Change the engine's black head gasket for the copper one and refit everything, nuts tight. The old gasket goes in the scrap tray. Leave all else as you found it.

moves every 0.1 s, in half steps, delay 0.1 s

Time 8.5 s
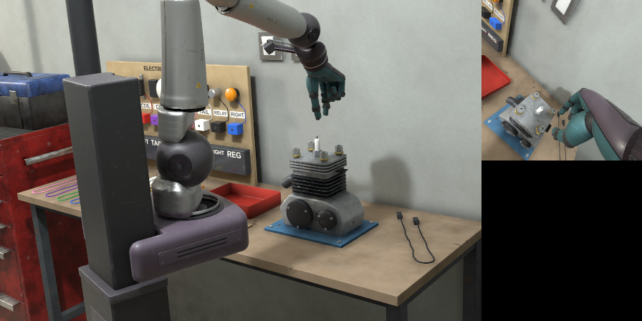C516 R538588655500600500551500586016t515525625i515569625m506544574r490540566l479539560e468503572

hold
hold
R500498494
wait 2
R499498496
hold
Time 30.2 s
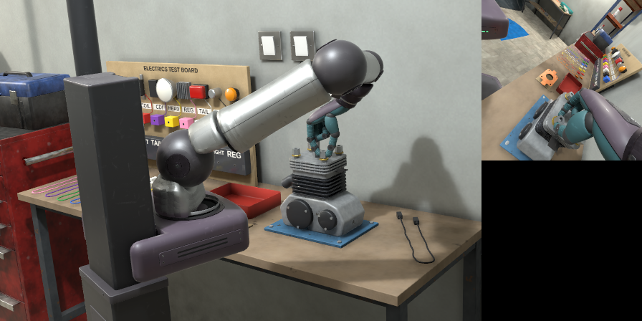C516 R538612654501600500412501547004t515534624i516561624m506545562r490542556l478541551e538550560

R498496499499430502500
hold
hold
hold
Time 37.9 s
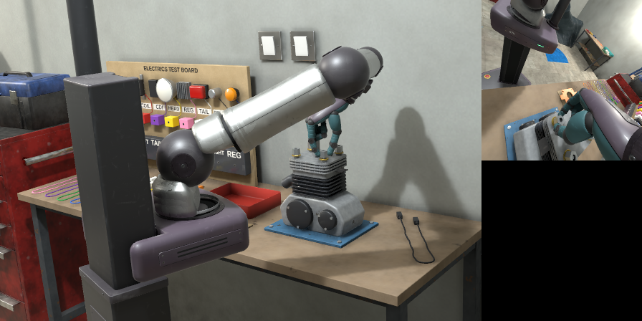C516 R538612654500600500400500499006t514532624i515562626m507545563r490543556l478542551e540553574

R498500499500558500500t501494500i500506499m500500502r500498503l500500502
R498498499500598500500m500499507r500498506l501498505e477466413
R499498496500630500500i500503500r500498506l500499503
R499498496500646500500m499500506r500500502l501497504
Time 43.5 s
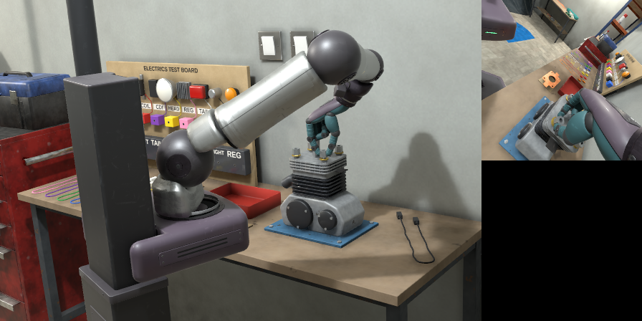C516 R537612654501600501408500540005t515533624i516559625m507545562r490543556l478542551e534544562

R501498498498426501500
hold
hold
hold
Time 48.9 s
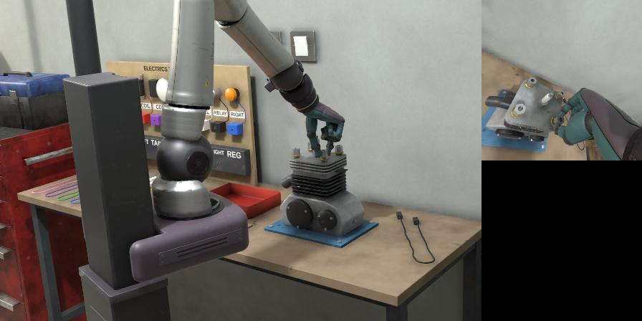C516 R538612654500600499580501560003t516534623i516560625m506544564r490541557l479541552e475504582

R501498498502434501500m500501499r500501499l500501499e572516437
R501498498502432501500
R499498498503430503500
R499498498501418504500
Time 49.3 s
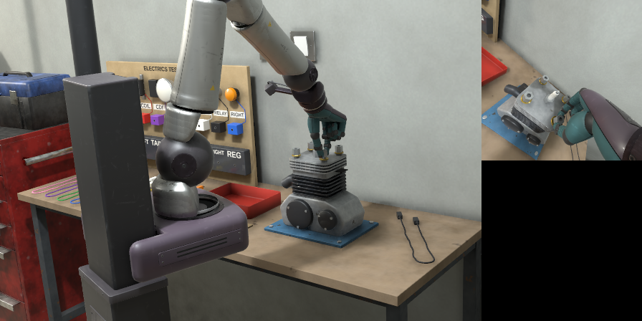C516 R538612654501600499555501584004t516534623i516560625m506545563r490542556l478542551e484505573

R499496498501394504500
R499496498501372504500
R499496498503360503500
R499496496503354503500
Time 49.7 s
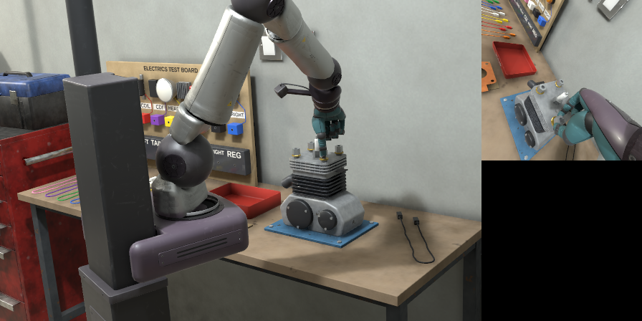C516 R538612654501600498505502600004t516534623i516560625m506546563r490542556l478542551e506516558

R499496496503354503500
R499498496501352502500
R499498498501352502500t501515495r500501500
R499498496500352500500
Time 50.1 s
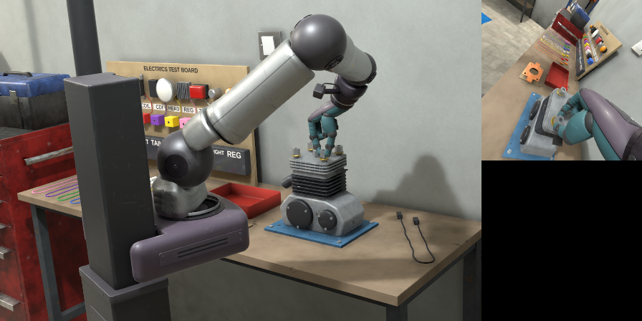C516 R538612654500600500432500573004t516534623i516560625m506546563r490542556l478542551e529538556

R499498496498352501500
R499498496498378501500t501514495i502483493
R499498498498420501500
hold
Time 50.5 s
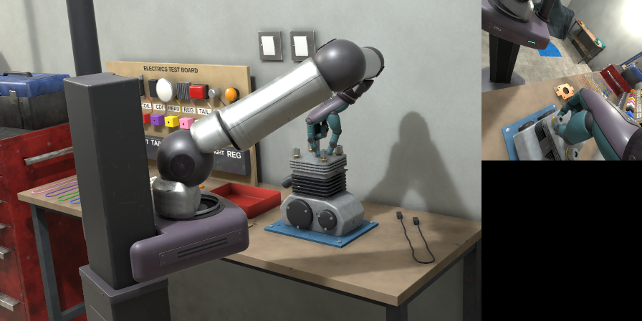C516 R538612654500600501400500502004t515533623i516560625m506546563r490543556l478542551e539550573

Rt502516495i503482493
hold
hold
R499494498
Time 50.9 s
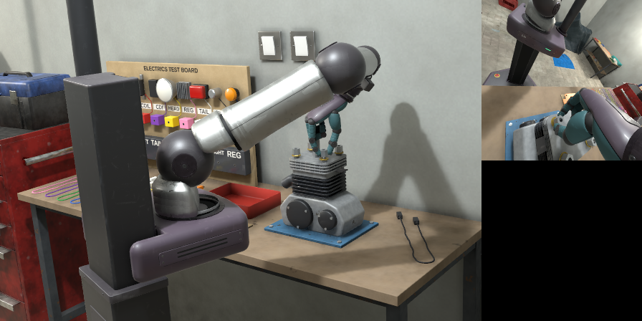C516 R538612654500600500401500486004t515533624i516559625m506546563r490543556l478542551e539551578

R499488498
hold
hold
hold
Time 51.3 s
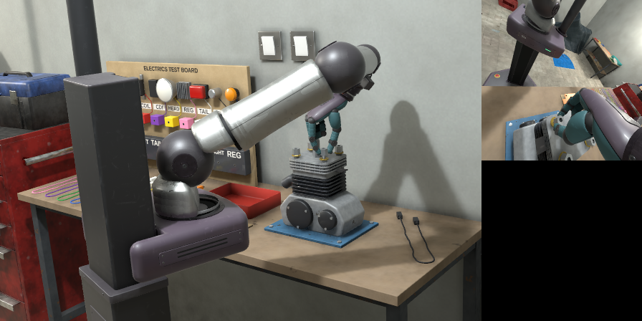C516 R538611654500600500401500486004t515533624i516559625m506546563r490543556l478542551e539551578

hold
R497480490500502500500t502515495i503483494
R495466481500508500500t502512496i502486495
R490464455500532500500t502510497i502488496
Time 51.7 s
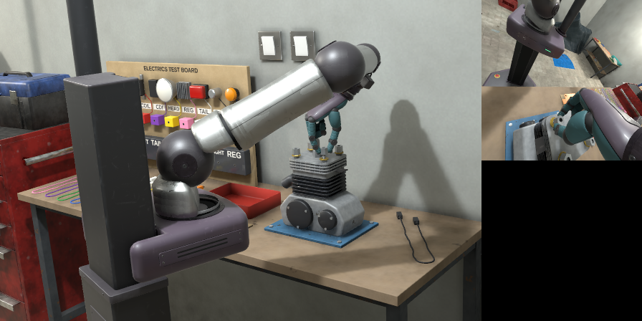C516 R538610654500600500401500486005t515533624i516559625m506546563r490543556l478542551e539550578

R485474429500558500500t501508498i502490497
R483488405500582500500t501507498i502491497e453448347
R480498392500594500500i501492497
R480514394501598502500t501507498
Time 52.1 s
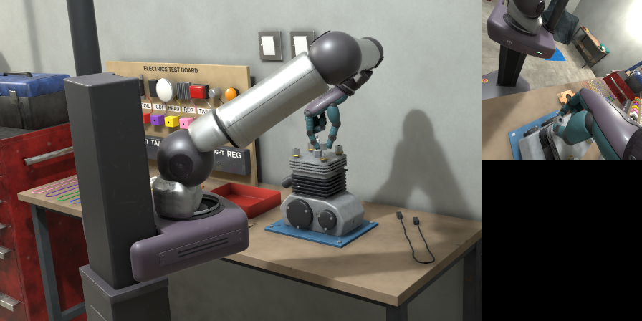C516 R536605645500600500401500511006t516532624i516559625m506546563r490543556l478542551e534544563

R481534404501596502500t501506499i501493498
R483570420501582502500i501494498
R487604435500564500500
R490634455500544500500m500499501l500500501
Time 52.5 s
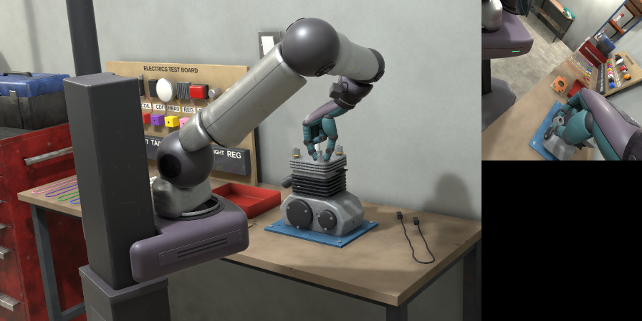C516 R533610629500600500419500559006t516531624i516559625m506546563r490543556l478542551e521536540

R493650473500532500500
R496658486500524500500t500506498r500500501
R497660495500520500500l501499500
R498652499501518498500i501495499
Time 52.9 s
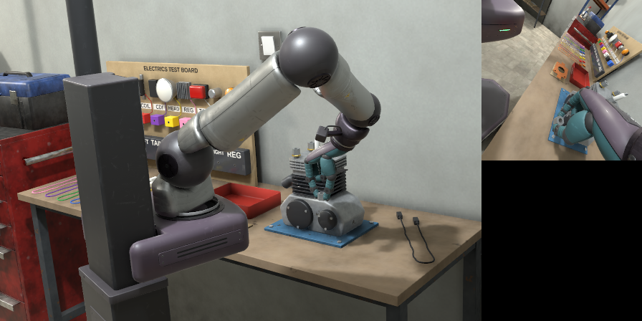C516 R532632623499600500434500575006t516531624i516559625m506545564r490543556l478542551e522541534

R496638499501516498500
R496612499
R496586499
R498558499i500493498m500500501l500500501
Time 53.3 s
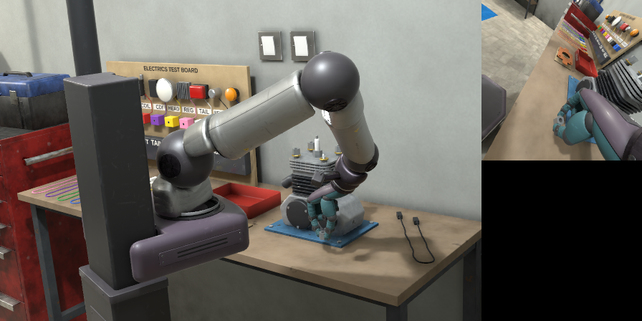C516 R532656623500600500441500581006t516532624i516560625m506545564r490543557l479541551e530552536

R499536498500502500500
R500518500
hold
hold
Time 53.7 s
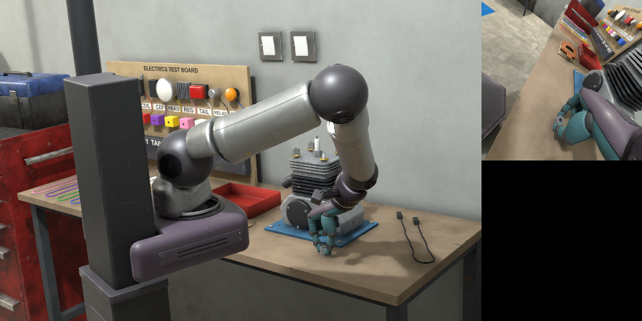C516 R532663623500600500442500582005t516532624i516560625m506544564r490543557l478541552e533556537

R498500501499500498500
hold
hold
hold
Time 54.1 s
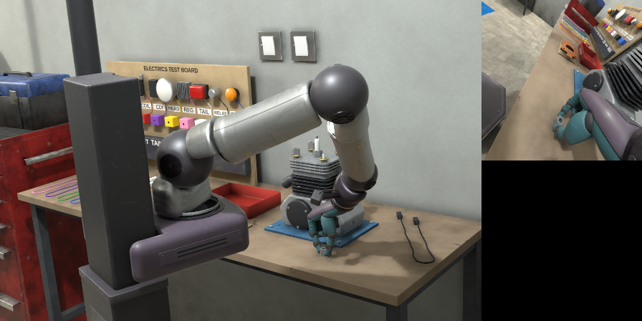C516 R532664623500600500443500582006t516531624i516559625m506544564r490543557l478541552e533556537

Rt500503499i500497499
Rt500501500i500501500
Rt500498500i500502500
Rt500496500i499505500
Rt500494500i499508500m500500502r500499502l500500502
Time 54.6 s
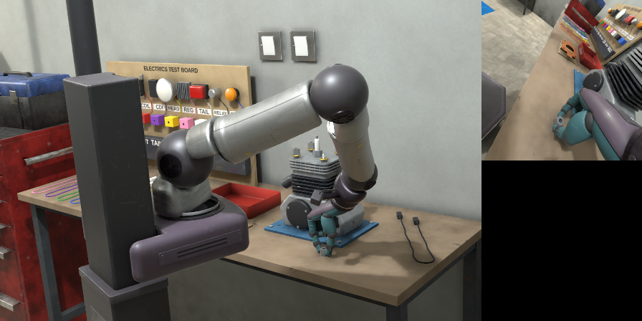C516 R532664623500600500443500582007t516530624i516560625m506545564r490543557l478541552e533556537

Rt500494500i499509500m500499505r500498504l500500503
Ri500508500m500500504r500500504l500500503
Rt500497500i500506500m500501504r500500504l501498504
Rt499500500m500500506r500499506l501498505
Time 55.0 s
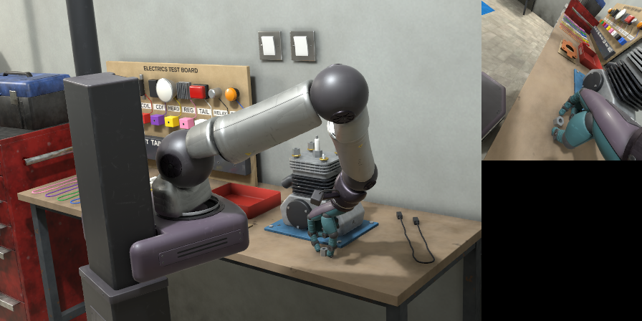C516 R532664623500600500443500582017t515524624i515568625m507544568r490541561l478541555e533556537

Rt500506500i500496500m500499504r500498504l501499503
Rt500509499i500492499m500499499r500500499l500500499
Ri501492499r500500497
Rm500500497l501500497
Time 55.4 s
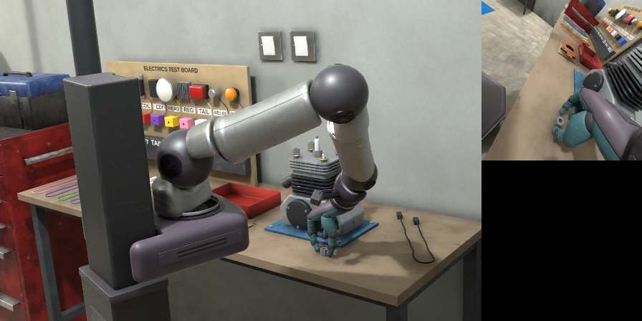C516 R532664623500600500443500582013t515528624i515567625m507543572r490540565l479539559e533556537

Rt500495501i500504501m500500502r500500502l500500502
Rm500499503l500500502
Ri499504501
Rt500496501m500500502r500500502l500500501
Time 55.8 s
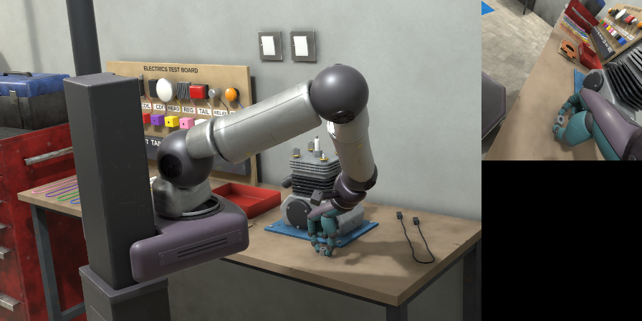C516 R532664623500600500443500582012t515528624i516567625m507543572r490541565l479539558e533556537

R496500501
hold
Rt500498500
R498500501
hold
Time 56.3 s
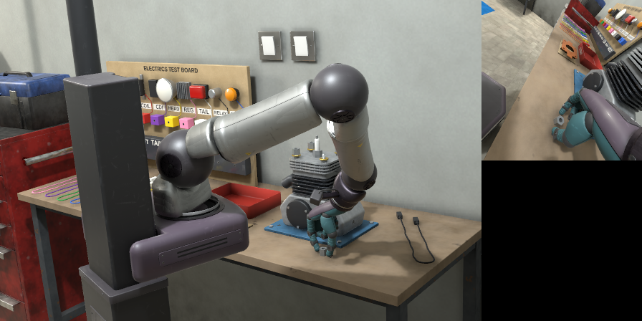C516 R532664624500600500443500582016t515525624i515568625m507543574r490541566l478539559e533556537

hold
R498480501
R498458499
R498426499
R499400498
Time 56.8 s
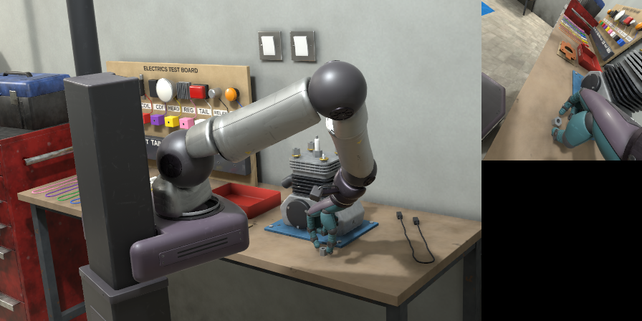C516 R532660624500600500443500582017t515524624i515568625m507543574r490541566l478539559e532555537

R500372500t500501500
R498350501e434426476
R498338499e425424476
R496332501
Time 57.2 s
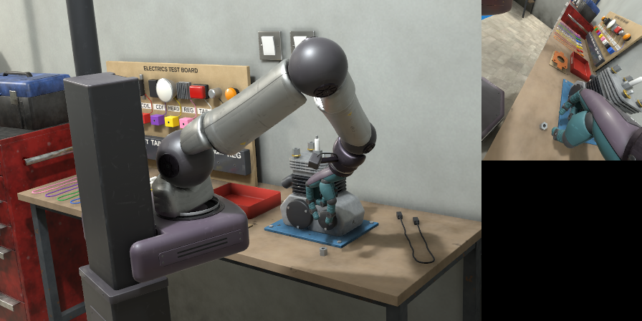C516 R532640624501600500443500582016t515525624i515568625m507543574r490541566l478539559e524544534

R498330507
R499334519501504502500
R498350548501524502500
R497374582501550502500
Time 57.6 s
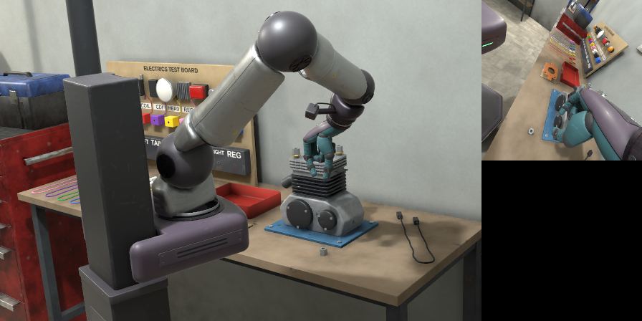C516 R532614625501600500444500583016t515525624i515568625m507543574r490541566l478539559e512532532

R496412619500578500500
R495446644500596500500
R497476646500598500500
R498490639502592499500
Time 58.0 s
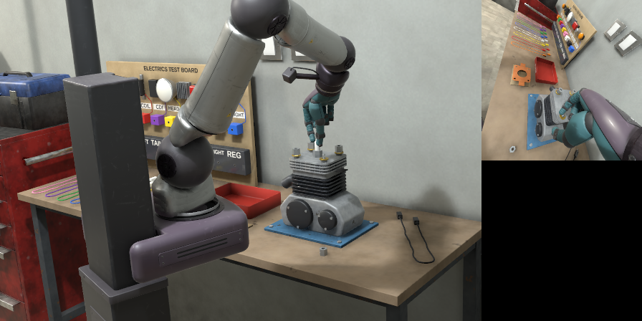C516 R532600643500600499481501598016t515525624i515568625m507543574r490541566l478539559e502519543

R499496622502582499500e438444632
R501500603501572498500
R500502585501564498500
R499504573503560497500
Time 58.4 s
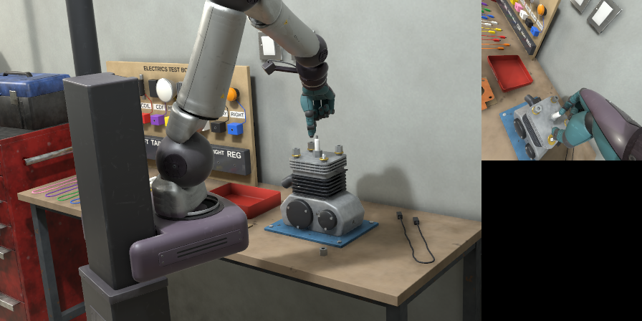C516 R532600663499600498525502597016t515525624i515568625m507543574r490541566l478539559e492508564

R499502566503556497500
R499504558501560498500
R499504544501566498500
R499506533501574498500
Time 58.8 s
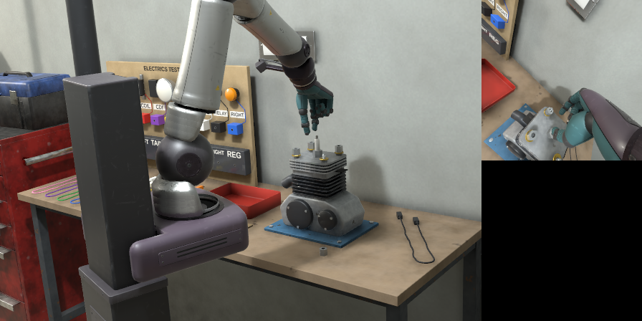C516 R532601673499600499554501584016t515525624i515568625m507543574r490541566l478539559e485506579

R498504525501580498500
R499506521501592498500
R501510518499604498500
R500512516501618498500e503526588
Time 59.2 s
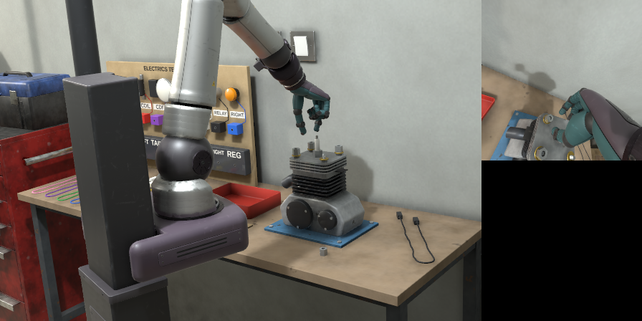C516 R532602678499600499585501552016t515525624i515568625m507543574r490541566l478539559e478506590

R500514515501628498500
R501516510501634498500
R499520504499638498500
R498522501498640501500
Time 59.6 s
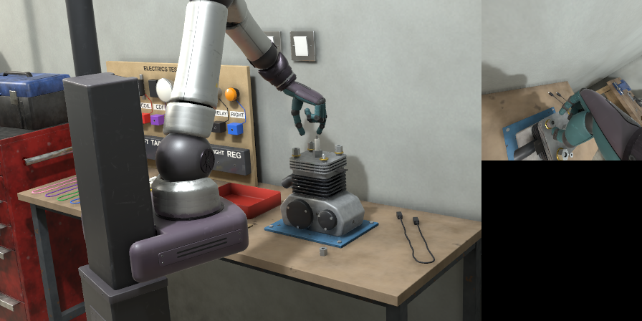C516 R533604680500600501599500486016t515525624i515568625m507543574r490541566l478539559e479510604

R495524497498640501500
R495524497498638501500
R495524497498638501500e543584592
R495522497501628502500e549580576
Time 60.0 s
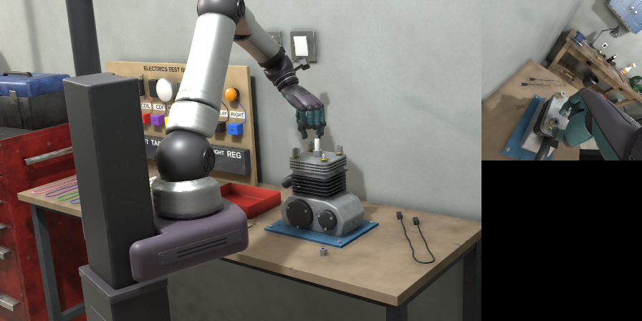C516 R533608681501600500562500422016t515525624i515568625m507543574r490541566l478539559e483521622

R497520497501616502500e550574557
R499516496501588502500e541556539
R499514496499560502500
R499510496501532502500
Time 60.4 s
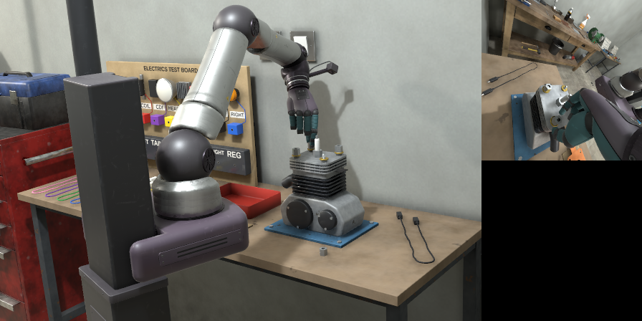C516 R532611681501600500506500400016t515525624i515568625m507543574r490541566l478539559e490532632

hold
hold
hold
hold
hold
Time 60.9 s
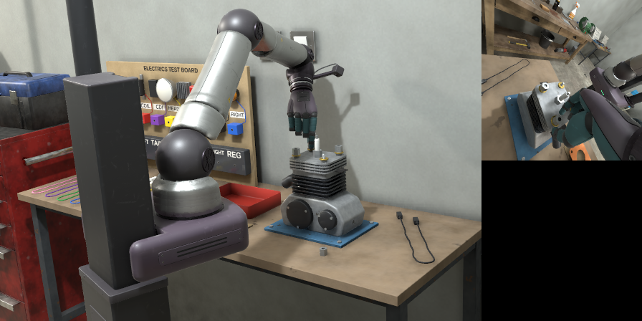C516 R532613681500600500497500400016t515525624i515568625m507543574r490541566l478539559e492534634

hold
R501500496
hold
hold
R501498496
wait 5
R499500496
R499502498t500505500i500496500
hold
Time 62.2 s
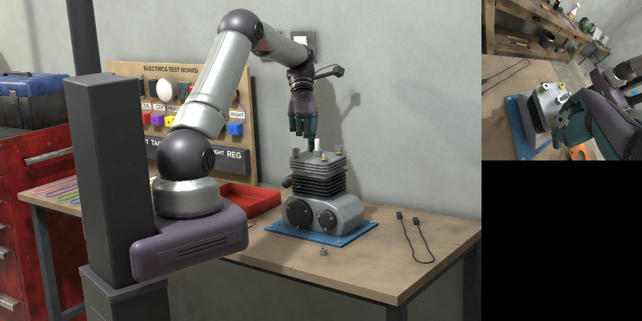C516 R532613680500600500497500400016t515525624i515568625m507543574r490541566l478539559e492534634

R501500498t500505500i500496500
Rt500505500i500496500
Ri500496500
Rt500501500i500499500
